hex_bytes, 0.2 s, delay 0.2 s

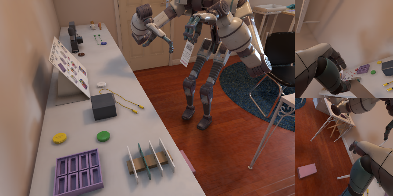R 50 452 1209, -15 97 -21, 84 1 -55, 119, tips 21 -45 130, 30 160 130, 6 160 131. L 199 295 926, -41 77 -49, 50 64 58, 43, tips 21 -26 153, 30 -90 154, 6 -90 154. Base. Camera 1448, -1 56 83, 100 2 0

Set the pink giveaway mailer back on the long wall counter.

800800800800800800000800800800800800800800800800800800800800800800A388008008008008008008008008007C07AD96F
